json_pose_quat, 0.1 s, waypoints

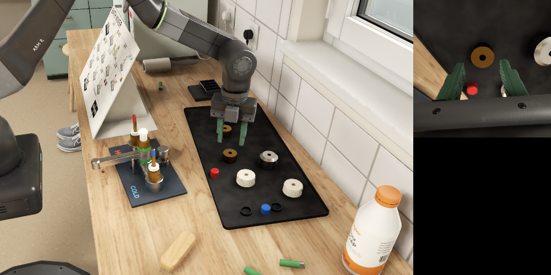R 665 -119 75, 0 0 -100, 86 -51 0, 47. Base. Camera 299 -918 670, 29 78 -56, 95 -32 4
{"arm": {"position": [0.665, -0.119, 0.075], "rotation": [0.002, 0.870, 0.493, 0.000], "gripper": 0.047}, "base": [0.000, 0.000, 0.000]}

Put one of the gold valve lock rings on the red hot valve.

{"arm": {"position": [0.665, -0.119, 0.060], "rotation": [0.001, 0.872, 0.490, 0.001]}}
